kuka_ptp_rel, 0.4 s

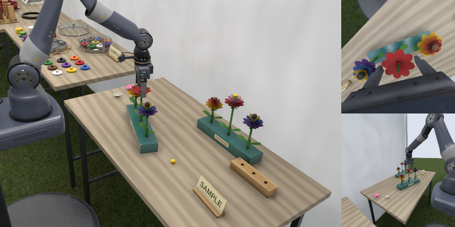R joints 17 34 89 0 57 3, 489 -127 213, 0 0 -100, 34 94 1, 87. Torso joints 550. Base. Camera -164 -1253 876, 50 70 -51, 83 -55 6

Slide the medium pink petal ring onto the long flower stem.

PTP_REL {A1 -0.25, A2 -2.60, A3 -2.23, A4 -0.05, A5 4.87, A6 0.30}
GRIP(84.5)
